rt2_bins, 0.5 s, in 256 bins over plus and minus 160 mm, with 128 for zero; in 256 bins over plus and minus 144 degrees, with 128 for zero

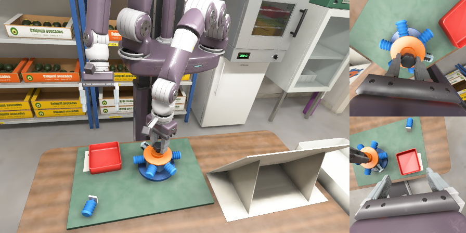R 248 -362 215, 40 -8 -91, -22 -98 -1, 94. L 397 -199 120, 0 0 -100, -89 -45 0, 36. Base. Camera 877 -433 656, -69 40 -60, 42 90 12

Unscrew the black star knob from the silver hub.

0 128 128 128 128 128 128 0 128 129 128 128 128 128 108 128 128 128
